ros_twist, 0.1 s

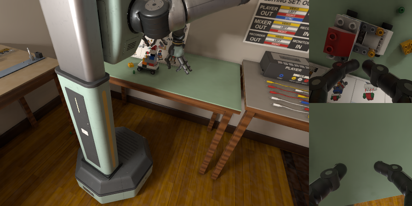R 382 -202 816, 0 0 -100, -1 -100 0, 36, tips 0 -28 145, 23 102 129, 0 26 147, -23 103 129. L 401 -11 913, -8 -10 -99, -43 90 -6, 3, tips 0 11 145, 23 -103 129, 0 -9 146, -23 -101 131. Base. Camera -510 -574 1299, 68 37 -63, 52 -85 7

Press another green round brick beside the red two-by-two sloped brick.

right_twist: {linear: {x: 0.000, y: 0.000, z: 0.000}, angular: {x: 0.00, y: 0.00, z: 0.00}}
right_gripper: {position: 0.036}
right_thumb: {thumb_x: 0.000, thumb_y: 0.000, thumb_z: 0.000}
right_index: {index_x: 0.000, index_y: 0.000, index_z: 0.000}
right_middle: {middle_x: 0.000, middle_y: 0.000, middle_z: 0.000}
right_ring: {ring_x: 0.000, ring_y: 0.000, ring_z: 0.000}
left_twist: {linear: {x: -0.031, y: 0.051, z: 0.040}, angular: {x: 0.01, y: 0.01, z: -0.17}}
left_gripper: {position: 0.013}
left_thumb: {thumb_x: 0.000, thumb_y: 0.040, thumb_z: 0.000}
left_index: {index_x: 0.000, index_y: 0.000, index_z: 0.000}
left_middle: {middle_x: 0.000, middle_y: -0.030, middle_z: 0.000}
left_ring: {ring_x: 0.000, ring_y: 0.000, ring_z: 0.000}
cmd_vel: {linear: {x: 0.000, y: 0.000}, angular: {z: 0.00}}
